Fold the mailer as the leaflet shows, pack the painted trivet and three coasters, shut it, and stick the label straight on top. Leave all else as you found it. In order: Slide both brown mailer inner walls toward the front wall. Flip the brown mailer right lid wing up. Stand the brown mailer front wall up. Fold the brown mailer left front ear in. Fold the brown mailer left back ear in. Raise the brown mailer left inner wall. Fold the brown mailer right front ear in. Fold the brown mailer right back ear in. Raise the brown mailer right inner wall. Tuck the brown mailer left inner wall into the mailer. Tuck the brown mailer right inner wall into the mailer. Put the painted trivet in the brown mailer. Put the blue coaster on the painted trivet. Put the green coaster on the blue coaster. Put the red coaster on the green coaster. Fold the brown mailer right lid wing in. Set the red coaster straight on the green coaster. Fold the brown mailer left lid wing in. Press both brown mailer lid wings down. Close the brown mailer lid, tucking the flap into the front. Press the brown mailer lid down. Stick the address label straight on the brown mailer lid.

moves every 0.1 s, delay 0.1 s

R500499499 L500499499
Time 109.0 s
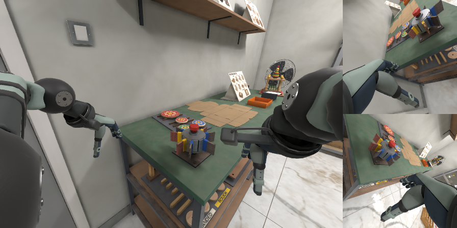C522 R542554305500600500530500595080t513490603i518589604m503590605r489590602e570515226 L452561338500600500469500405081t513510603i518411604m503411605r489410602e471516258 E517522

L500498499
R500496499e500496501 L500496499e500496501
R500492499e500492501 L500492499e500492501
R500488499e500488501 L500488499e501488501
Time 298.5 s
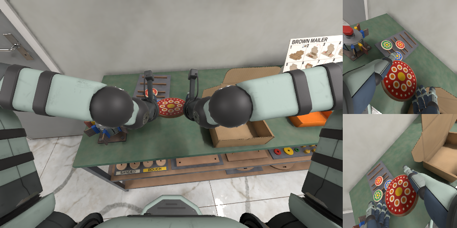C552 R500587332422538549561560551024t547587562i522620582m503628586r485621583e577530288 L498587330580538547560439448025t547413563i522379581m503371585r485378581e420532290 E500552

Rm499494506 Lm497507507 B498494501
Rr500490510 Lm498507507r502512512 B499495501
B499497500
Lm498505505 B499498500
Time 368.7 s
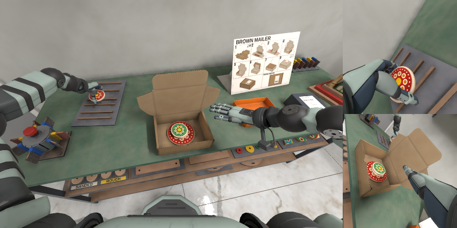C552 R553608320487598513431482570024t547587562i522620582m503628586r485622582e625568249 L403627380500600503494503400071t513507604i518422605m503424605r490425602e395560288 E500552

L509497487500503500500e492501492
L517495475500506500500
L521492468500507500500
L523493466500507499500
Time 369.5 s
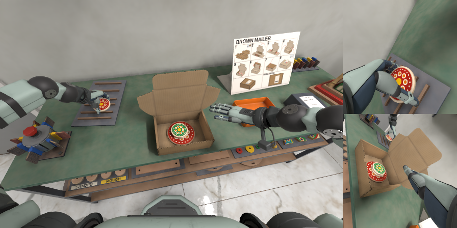C552 R553608320487598513431482570024t547587562i522620582m503628586r485622582e625568249 L418623358500600503478503403073t513509604i518423605m503425605r490425602e384558274 E500552

L528493460500507499500
L528493461499508499500
L528493463499508500500
L529494465500508500500t501486503i499510500m500501500e496503492
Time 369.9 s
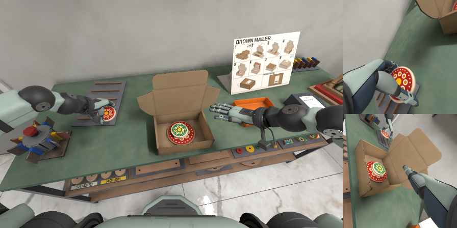C552 R553608321487598513431482570024t547587562i522620582m503628586r485622582e625568249 L430620342501600503467503406072t512509604i518423605m503425605r490425602e380558266 E500552

L532494468500510500500
L537494471499512499500
L544493477499512499500
L550494482500512500500
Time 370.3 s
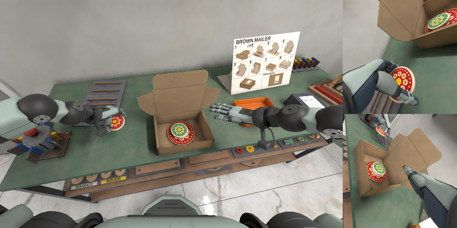C552 R553608321487598513431482570024t547587562i522620582m503628586r485622582e625568249 L444618329501600502453503412071t513508604i518423605m503425605r490425602e379558264 E500552

L554495487500513500500
L555496490500513499500
L554497492500513499500e532485535
L551497495500512500500e534488534
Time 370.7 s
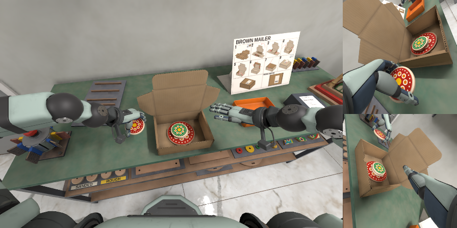C552 R553608321487598513431482570024t547587562i522620582m503628586r485622582e624568249 L467617323501600502437502422071t513508604i518423605m503425605r490425602e389549276 E500552

L548498499500509500500
L545499502500506499500
L544500505500504499500
L542501508501504500500
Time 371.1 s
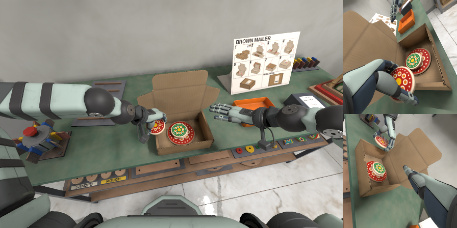C552 R553608320487598513431482570024t547587562i522620582m503628586r485622582e624568249 L488616323502600501428502430071t513508604i518423605m503425605r490425602e404544289 E500552

L540501510501504500500
L538501511500504499500e534504518
L534501511500504499500e530508516
L527501509501504500500e525505511
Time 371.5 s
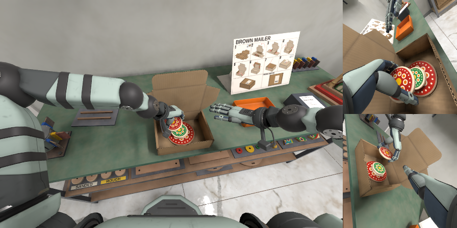C552 R553608320487598513431482570024t547587562i522620582m503628586r485622582e624568249 L505617328502600501424502435071t513508604i518423605m503425605r490425602e421543298 E500552

L515500504501503500500
hold
L499499499
hold
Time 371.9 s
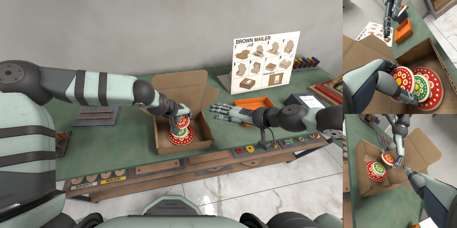C552 R553608320487598513431482570024t547587562i522620582m503628586r485622582e624568249 L511617330502600502422502437071t513508604i518423605m503425605r490425602e427544301 E500552

hold
hold
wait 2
L498499499
hold
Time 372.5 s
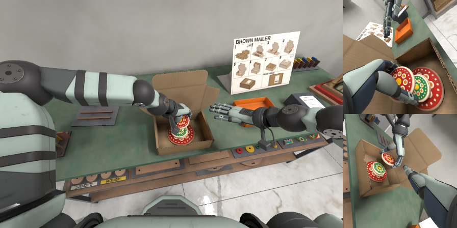C552 R553608320487598513431482570024t547587562i522620582m503628586r485622582e624568249 L511617330502600502422502437071t513508604i518423605m503425605r490425602e427544301 E500552

hold
hold
L501519500
L502538501
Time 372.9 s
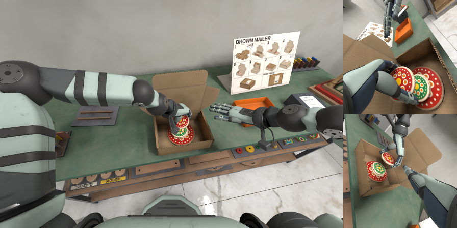C552 R553608320487598513431482570024t547587562i522620582m503628586r485622582e624568249 L511618330502600502422503437071t513508604i518423605m503425605r490425602e427544301 E500552

L501538501
L500525500
L499513498
L499506498
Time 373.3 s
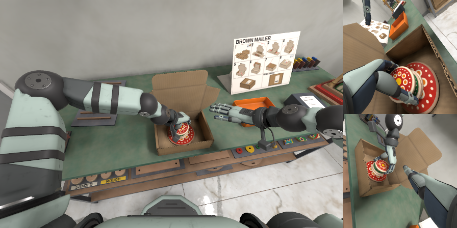C552 R553608320487598513431482570024t547587562i522620582m503628586r485622582e624567249 L511632330502600501422502437071t513508604i518423605m503425605r490425602e430552304 E500552

L499502499
hold
Li499511501m500502500r500502501
hold
